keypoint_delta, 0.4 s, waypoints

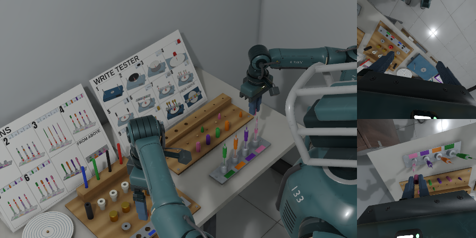R 208 1105 1266, -1 100 0, -72 0 -70, 12. L -101 930 766, 0 100 0, -27 0 -96, 110. Base. Camera 2134, -3 67 74, 100 4 0

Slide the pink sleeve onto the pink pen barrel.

R511501500493501490510501507 L499500500 B500500500
